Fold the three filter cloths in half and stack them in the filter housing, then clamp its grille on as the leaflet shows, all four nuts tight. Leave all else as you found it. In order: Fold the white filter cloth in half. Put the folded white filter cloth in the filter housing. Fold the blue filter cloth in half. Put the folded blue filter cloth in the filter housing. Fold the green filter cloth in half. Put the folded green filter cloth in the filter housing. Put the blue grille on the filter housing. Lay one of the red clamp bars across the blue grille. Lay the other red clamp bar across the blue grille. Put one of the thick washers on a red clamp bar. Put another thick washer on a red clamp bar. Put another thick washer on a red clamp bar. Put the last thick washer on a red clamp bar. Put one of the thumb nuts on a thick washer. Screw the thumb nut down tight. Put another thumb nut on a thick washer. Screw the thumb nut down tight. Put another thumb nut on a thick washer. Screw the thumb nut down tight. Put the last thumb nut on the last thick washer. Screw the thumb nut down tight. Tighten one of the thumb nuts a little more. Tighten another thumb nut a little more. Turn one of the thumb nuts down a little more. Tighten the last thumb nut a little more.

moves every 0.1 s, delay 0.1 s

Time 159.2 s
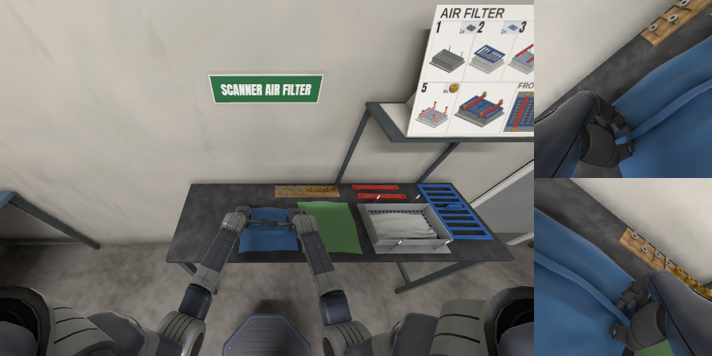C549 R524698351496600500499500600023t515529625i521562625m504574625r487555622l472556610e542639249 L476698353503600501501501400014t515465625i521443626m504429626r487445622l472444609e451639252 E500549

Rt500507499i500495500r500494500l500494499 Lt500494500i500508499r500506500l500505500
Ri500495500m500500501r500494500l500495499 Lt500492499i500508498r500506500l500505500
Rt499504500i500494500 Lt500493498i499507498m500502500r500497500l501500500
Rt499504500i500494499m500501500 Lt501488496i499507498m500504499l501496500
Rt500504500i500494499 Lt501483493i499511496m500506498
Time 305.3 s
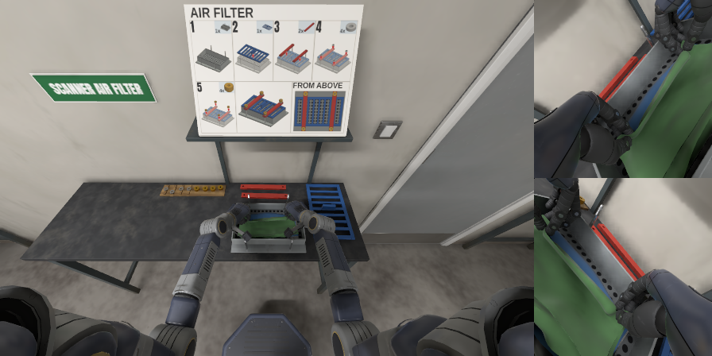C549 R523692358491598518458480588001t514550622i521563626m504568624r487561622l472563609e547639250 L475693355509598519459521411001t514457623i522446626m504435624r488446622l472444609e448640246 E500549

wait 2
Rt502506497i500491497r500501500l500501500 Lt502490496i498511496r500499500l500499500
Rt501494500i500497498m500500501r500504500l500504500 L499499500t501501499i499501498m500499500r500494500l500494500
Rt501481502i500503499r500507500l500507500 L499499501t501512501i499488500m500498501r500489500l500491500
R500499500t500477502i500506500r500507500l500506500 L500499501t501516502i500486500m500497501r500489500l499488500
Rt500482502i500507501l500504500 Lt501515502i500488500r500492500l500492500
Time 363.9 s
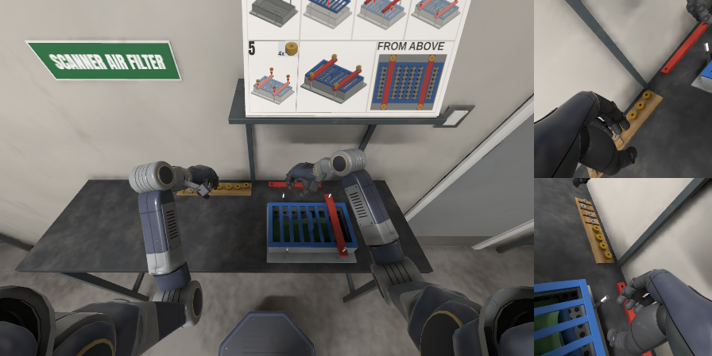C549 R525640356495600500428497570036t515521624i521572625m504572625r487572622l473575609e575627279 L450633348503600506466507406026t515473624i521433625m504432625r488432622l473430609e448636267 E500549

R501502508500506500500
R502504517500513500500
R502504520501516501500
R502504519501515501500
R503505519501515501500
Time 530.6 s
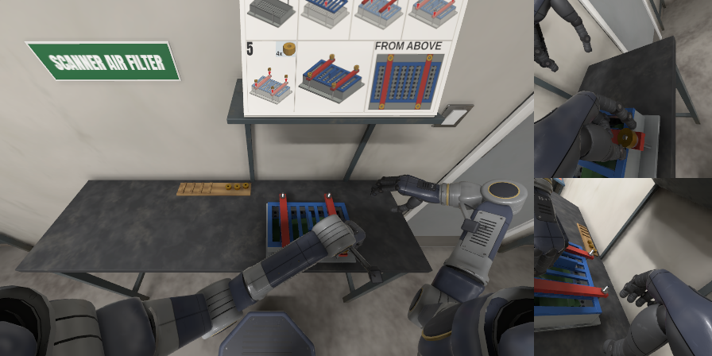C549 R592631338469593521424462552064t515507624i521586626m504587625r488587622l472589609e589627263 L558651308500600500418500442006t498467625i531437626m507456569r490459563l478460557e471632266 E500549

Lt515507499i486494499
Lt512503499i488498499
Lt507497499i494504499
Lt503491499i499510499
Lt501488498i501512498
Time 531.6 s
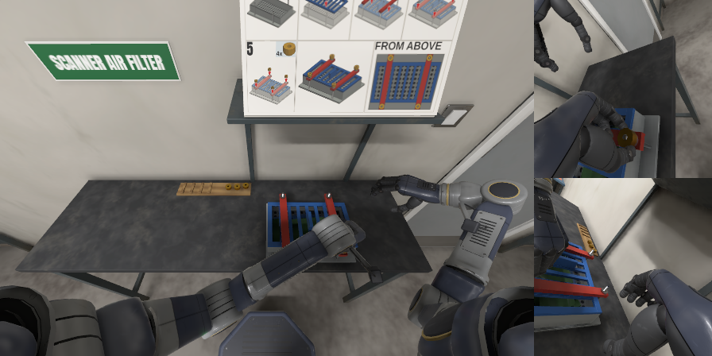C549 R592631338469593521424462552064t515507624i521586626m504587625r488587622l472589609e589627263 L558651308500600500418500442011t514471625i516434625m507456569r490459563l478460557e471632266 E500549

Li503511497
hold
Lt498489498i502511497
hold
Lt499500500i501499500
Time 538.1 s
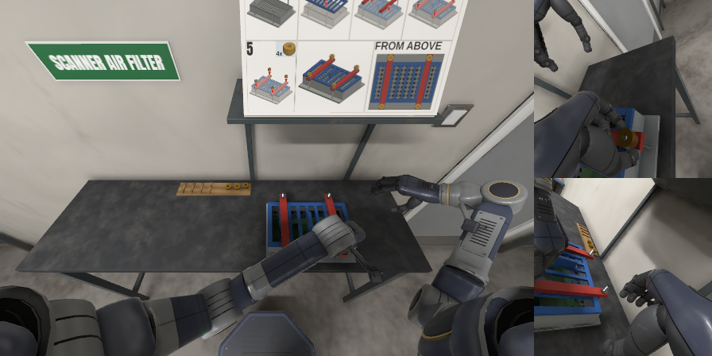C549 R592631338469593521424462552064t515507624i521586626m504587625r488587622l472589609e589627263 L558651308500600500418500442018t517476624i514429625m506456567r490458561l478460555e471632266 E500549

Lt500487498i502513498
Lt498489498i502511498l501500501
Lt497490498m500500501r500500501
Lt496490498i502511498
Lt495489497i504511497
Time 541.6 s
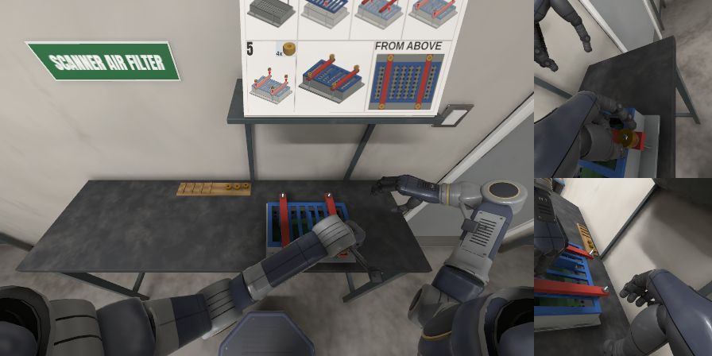C549 R592631338469593521424462552064t515507624i521586626m504587625r488587622l472589609e589627263 L558651308500600500418500442005t497467624i532438625m506456570r490459562l479460556e471632266 E500549

Lt511509500i489492500
Lt516508500i486493500
Lt499499500i501501500
Lt501501500i499500500m500500502r500500501l500500501
Lt505502499i494499500m500501505r500500502l500501503
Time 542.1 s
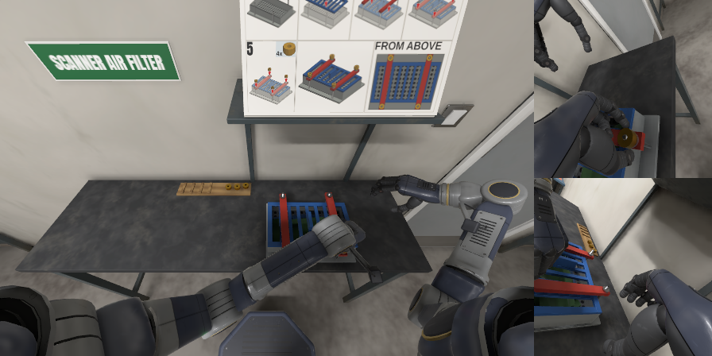C549 R592631338469593521424462552064t515507624i521586626m504587625r488587622l472589609e589627263 L558651308500600500418500442015t506473625i524431625m506456570r490459562l479460556e471632266 E500549

Lm500501504
Li495499500r500500502
Lt502495500i499504500r500501502l500500501
Lt501496500
Lt501496500i500505500
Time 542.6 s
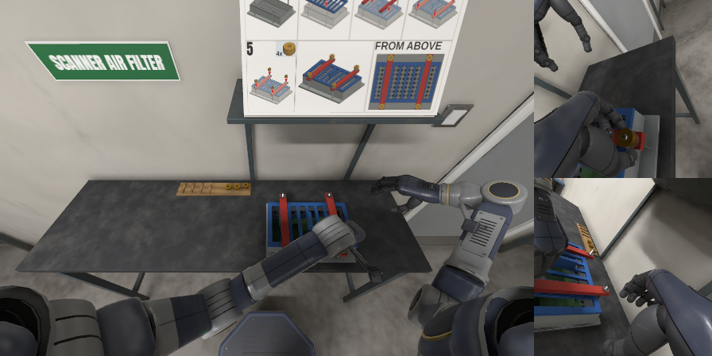C549 R592631338469593521424462552064t515507624i521586626m504587625r488587622l472589609e589627263 L558651308500600500418500442014t515473624i515432625m506457574r490460566l479461559e471632266 E500549

Lt500497500i500505500
Li500505500
Lt500499500i500503499
Lt501495499i501507498m500500498r500499498l500500498
Lt501493498i501508497m500500497r500500497l501500497
Lt501491498i501509498m500500497
Lm500500497r500500497l501499497
Lm500500497r500500497
Lm500500497l500500498
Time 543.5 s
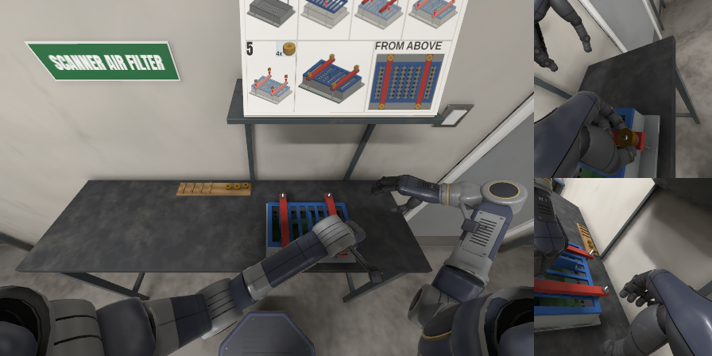C549 R592631338469593521424462552064t515507624i521586626m504587625r488587622l472589609e589627263 L558651308500600500418500442011t515471624i515435625m507457571r491460562l479460556e471632266 E500549

Lm500500497r499500497l500500498
hold
Lm500500497r500499497l500499498
hold
Lm500500497l500499498
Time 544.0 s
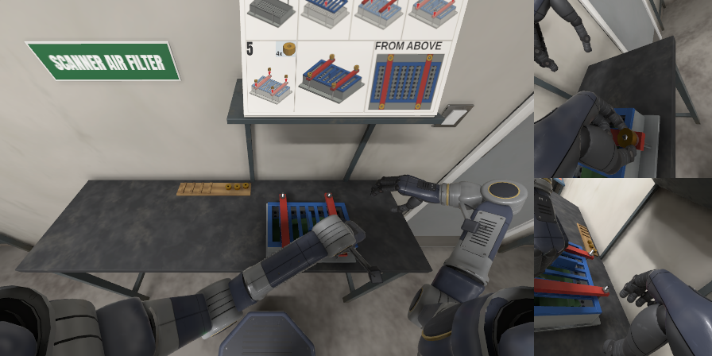C549 R592631338469593521424462552064t515507624i521586626m504587625r488587622l472589609e589627263 L558651308500600500418500442011t515471624i515435625m507456566r490460558l479460553e471632266 E500549

Lm500499498r499499499
hold
hold
L499499499500496500500m500499499r500498499
L499499499500490500500
L499500499500486500500
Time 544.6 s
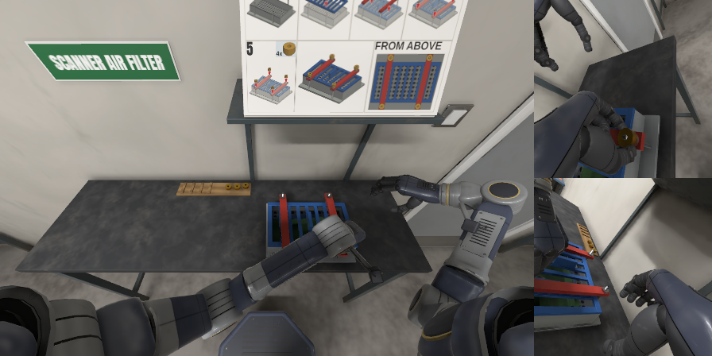C549 R592631338469593521424462552064t515507624i521586626m504587625r488587622l472589609e589627263 L558651308500600500421500439011t515471624i515435625m507455563r490457556l478459551e471632266 E500549

L499500499500485500500
L498499499500484500500
L498499499500484500500
L499500499500485500500
L499499499501485500500
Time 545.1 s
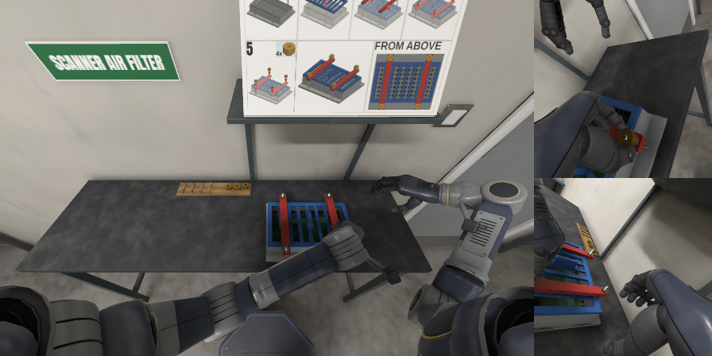C549 R592631338469593521424462552064t515507624i521586626m504587625r488587622l472589609e589627263 L558651308500600500442500419011t514471624i515435625m507455562r490457556l478459551e474631264 E500549

L499499499501485500500
L499499499500485500500
L499499500500484500500
L499499500500484500500
L499499499500485500500
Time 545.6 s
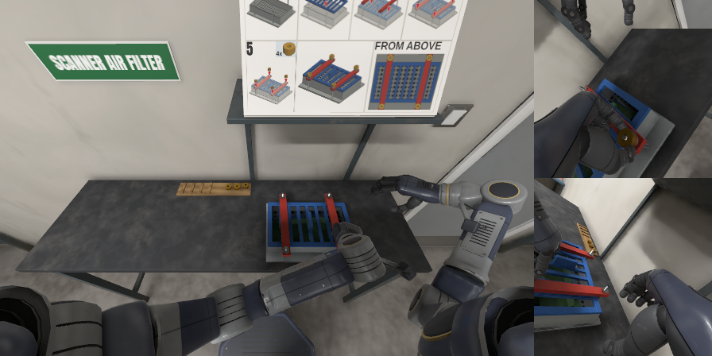C549 R592631338469593521424462552064t515507624i521586626m504587625r488587622l472589609e589627263 L558651308500600500468500405012t514471624i515435625m507455562r490457556l478459551e479629264 E500549

L499500499500485500500t503492498
L499500499500485500500
L499499499500485500500
L499499499500484500500
L499499499500484500500
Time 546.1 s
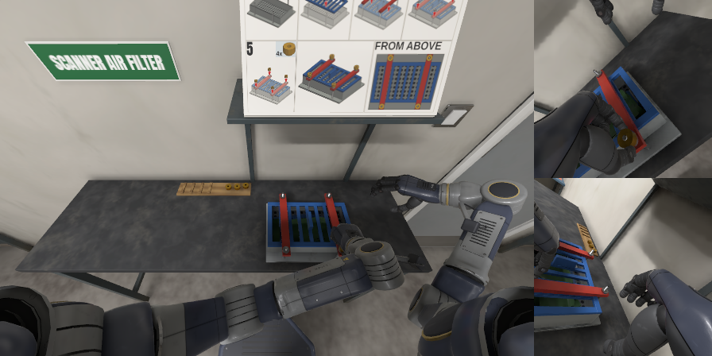C549 R592631338469593521424462552064t515507624i521586626m504587625r488587622l472589609e589627263 L558651308500600500496500400012t514472624i515435625m507455562r490457556l478459551e485626263 E500549

L499499499501488500500
hold
L499499499500499500500t504491498
hold
hold
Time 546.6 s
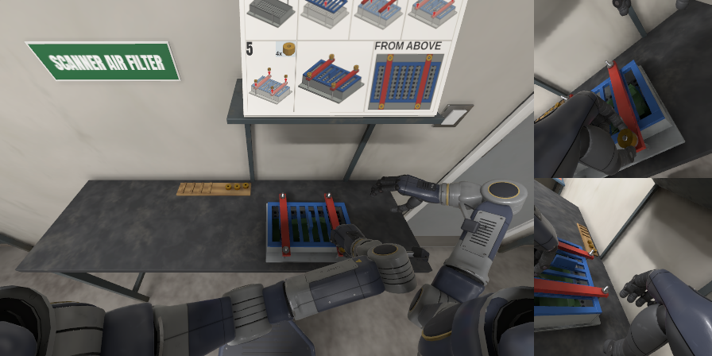C549 R592631338469593521424462552064t515507624i521586626m504587625r488587622l472589609e589627263 L558651308500600500510500400012t514472624i515435625m507455562r490457556l478459551e487624263 E500549

L499500499500496500500
L499500499500489500500
L499499499500484500500
L499499499500486500500
hold
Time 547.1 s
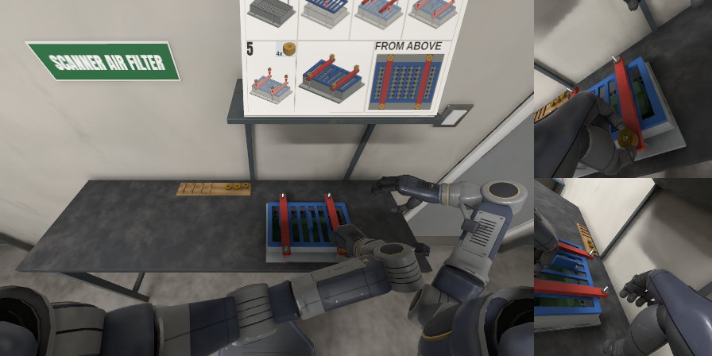C549 R592631338469593521424462552064t515507624i521586626m504587625r488587622l472589609e589627263 L558651308500600500523500403012t515472624i515435625m507455562r490457556l478459551e491622263 E500549

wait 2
Lt501495499i500504499
Lt499500500i500500501
Lt500502500i500498500
Lt500503500i500498500
Lt500504500i500497499
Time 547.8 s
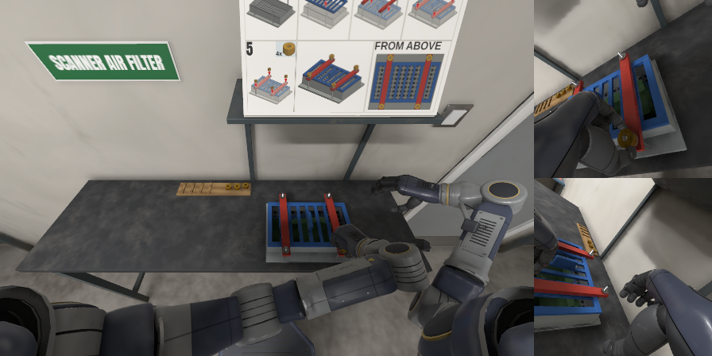C549 R592631338469593521424462552064t515507624i521586626m504587625r488587622l472589609e589627263 L558651308500600500529500404014t515474624i515434626m507455562r490457556l478459551e492621263 E500549

Lt500502500
Li500498500m500501505r500502503l500500503
Lm500502507l500501503
Lm500501508r500502507l501502506
Lm500500503r500500504l500501504
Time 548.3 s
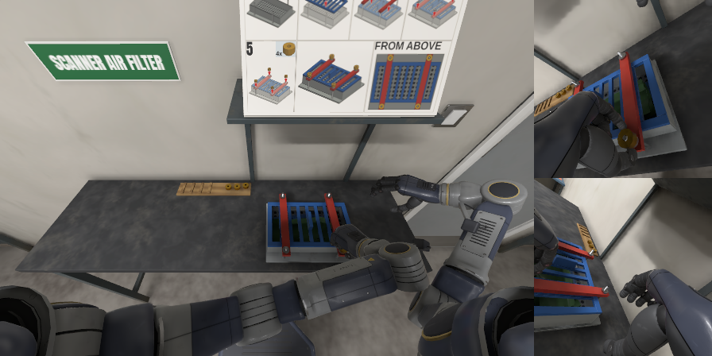C549 R592631338469593521424462552064t515507624i521586626m504587625r488587622l472589609e589627263 L558651308500600500529500404018t515476624i515430625m507456567r490458558l478459553e492621263 E500549

Lm499500502r500500503l500500503
Lm499500502r500500502l500500502
Lr500500502
Lm500500502r500500502
L499497499t500505500i500496500m500500502l501500501
L499491499m500500502r500501501
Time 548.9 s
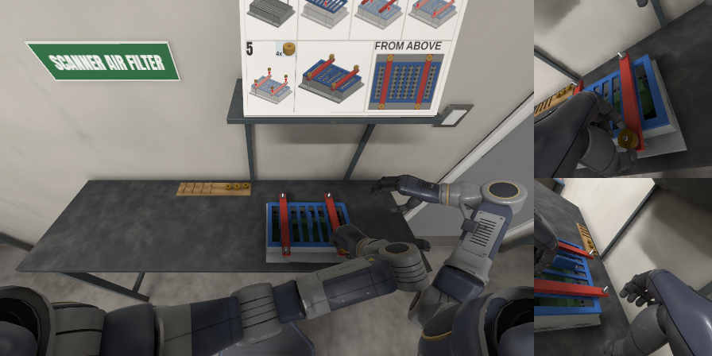C549 R592631338469593521424462552064t515507624i521586626m504587625r488587622l472589609e589627263 L558651308500600500529500404019t515477624i515429626m506457573r490459565l478460559e492620263 E500549

L499487499r500501501
L499486499
L499486499i500499500
L499486499
L491489505
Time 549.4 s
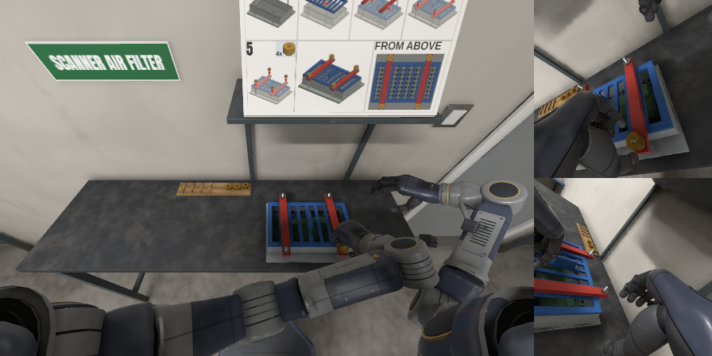C549 R592631338469593521424462552064t515507624i521586626m504587625r488587622l472589609e589627263 L558645308500600500529500404024t514481624i515426626m506457574r490460566l479460559e493619264 E500549

L477494515500502500500
L467498523500503500500
L464499525500504500500
L464499525500504500500
L465499524501504500500
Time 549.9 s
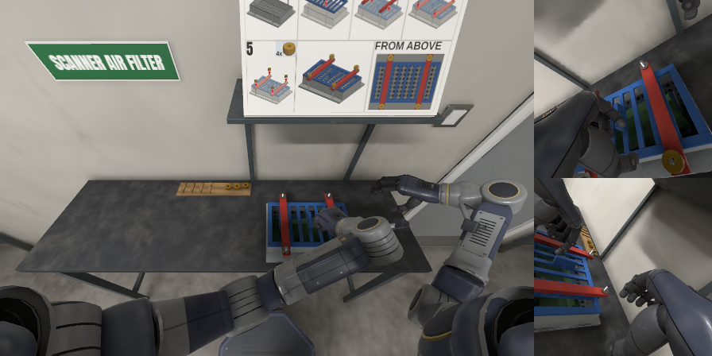C549 R592631338469593521424462552064t515507624i521586626m504587625r488587622l472589609e589627263 L543642320500600500523500403025t514481624i515426626m506457574r490460566l479460559e483626267 E500549

L466499524501503500500
L466499524500503500500
L465498524500504500500
L464498524500504500500
L464499524501504500500
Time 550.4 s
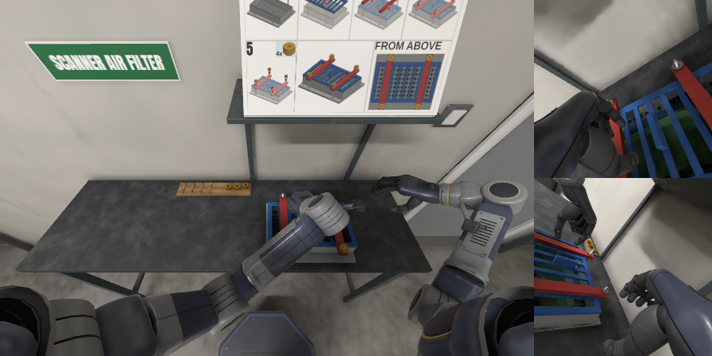C549 R592631338469593521424462552064t515507624i521586626m504587625r488587622l472589609e589627263 L526642332500600500517500401025t514481624i515426626m506457574r490460566l479460559e474630269 E500549

L465499524501503500500
L465498524500503500500
L465498524500504500500
L465501524500503500500
L465506524500502500500
